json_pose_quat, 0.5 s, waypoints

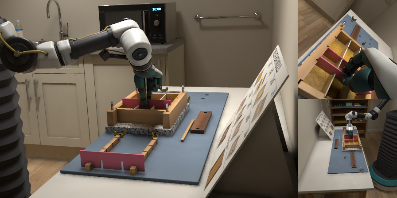R 545 -233 86, 5 6 -100, 47 88 7, 0, tips 16 40 125, 23 54 125, 7 53 125, -11 43 56, -22 42 51. Base. Camera 273 -1380 387, 23 94 -24, 97 -25 -4
{"arm": {"position": [0.545, -0.233, 0.086], "rotation": [0.016, 0.242, 0.970, 0.033], "gripper": 0.000, "thumb": [0.016, 0.040, 0.125], "index": [0.023, 0.054, 0.125], "middle": [0.007, 0.053, 0.125], "ring": [-0.011, 0.043, 0.056], "little": [-0.022, 0.042, 0.051]}, "base": [0.000, 0.000, 0.000]}

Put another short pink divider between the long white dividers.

{"arm": {"position": [0.545, -0.233, 0.074], "rotation": [0.011, 0.238, 0.971, 0.031], "thumb": [0.017, 0.054, 0.120], "index": [0.023, 0.047, 0.123], "middle": [0.006, 0.046, 0.121], "ring": [-0.010, 0.042, 0.056]}}
